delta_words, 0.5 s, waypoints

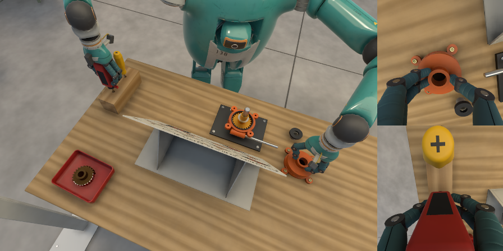R -273 583 527, 0 100 -1, 92 -1 -38, 36, tips 0 -26 145, 12 27 146, -12 27 146. L 414 677 253, 1 100 1, -74 0 68, 34, tips 0 25 145, 12 -25 147, -12 -27 147. Base. Camera 727, 3 87 50, 100 -3 0

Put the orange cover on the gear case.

R up 1 away 1 tipaway 0 close 15t500531488i500474490m500475490 L left 39 up 86 away 32 tipaway 0 close 15t500489497i500508498m500509498 B500500500
